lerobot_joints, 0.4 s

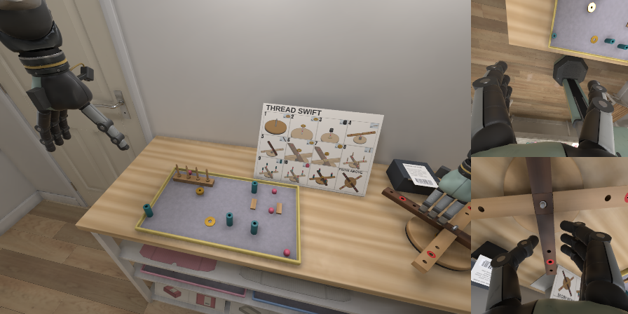R joints 111 51 -130 61 -77 23 -31, 578 -535 102, -2 1 -100, -62 78 2, 36, tips 0 -27 144, 23 26 147, 0 26 147, -23 26 146. L joints -15 143 25 103 -76 49 -141, 471 365 355, 0 0 -100, 0 -100 0, 126, tips 0 76 145, 23 -74 147, 0 -74 147, -23 -74 147. Torso joints 729. Base. Camera 140 9 616, 77 9 -64, 11 -99 0
{"right_j1.pos": 110.9, "right_j2.pos": 50.8, "right_j3.pos": -129.7, "right_j4.pos": 60.6, "right_j5.pos": -77.1, "right_j6.pos": 23.4, "right_j7.pos": -30.9, "right_grip.pos": 28, "right_thumb_x.pos": 0.0, "right_thumb_y.pos": -27.4, "right_thumb_z.pos": 144.4, "right_index_x.pos": 23.0, "right_index_y.pos": 25.8, "right_index_z.pos": 146.6, "right_middle_x.pos": 0.0, "right_middle_y.pos": 26.1, "right_middle_z.pos": 146.7, "right_ring_x.pos": -23.0, "right_ring_y.pos": 26.1, "right_ring_z.pos": 146.2, "left_j1.pos": -15.0, "left_j2.pos": 143.1, "left_j3.pos": 24.9, "left_j4.pos": 102.8, "left_j5.pos": -75.6, "left_j6.pos": 49.0, "left_j7.pos": -141.2, "left_grip.pos": 100, "left_thumb_x.pos": 0.0, "left_thumb_y.pos": 75.7, "left_thumb_z.pos": 144.9, "left_index_x.pos": 23.0, "left_index_y.pos": -74.1, "left_index_z.pos": 146.5, "left_middle_x.pos": 0.0, "left_middle_y.pos": -74.1, "left_middle_z.pos": 146.5, "left_ring_x.pos": -23.0, "left_ring_y.pos": -74.1, "left_ring_z.pos": 146.5, "t1.pos": 728.5, "forward.pos": 0.0, "left.pos": 0.0, "turn_left.pos": 0.0}

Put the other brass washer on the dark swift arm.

{"right_j1.pos": 113.6, "right_j2.pos": 50.9, "right_j3.pos": -126.2, "right_j4.pos": 74.9, "right_j5.pos": -77.7, "right_j6.pos": 19.6, "right_j7.pos": -19.2, "right_grip.pos": 35, "right_thumb_x.pos": 0.0, "right_thumb_y.pos": -31.8, "right_thumb_z.pos": 144.4, "right_index_x.pos": 23.0, "right_index_y.pos": 29.4, "right_index_z.pos": 146.5, "right_middle_x.pos": 0.0, "right_middle_y.pos": 30.2, "right_middle_z.pos": 146.6, "right_ring_x.pos": -23.0, "right_ring_y.pos": 30.0, "right_ring_z.pos": 146.2, "left_j1.pos": -15.1, "left_j2.pos": 143.0, "left_j3.pos": 24.9, "left_j4.pos": 102.8, "left_j5.pos": -75.5, "left_j6.pos": 48.9, "left_j7.pos": -141.1, "left_grip.pos": 100, "left_thumb_x.pos": 0.0, "left_thumb_y.pos": 75.7, "left_thumb_z.pos": 144.9, "left_index_x.pos": 23.0, "left_index_y.pos": -74.1, "left_index_z.pos": 146.5, "left_middle_x.pos": 0.0, "left_middle_y.pos": -74.1, "left_middle_z.pos": 146.5, "left_ring_x.pos": -23.0, "left_ring_y.pos": -74.1, "left_ring_z.pos": 146.5, "t1.pos": 729.5, "forward.pos": 0.0, "left.pos": 0.1, "turn_left.pos": 0.0}
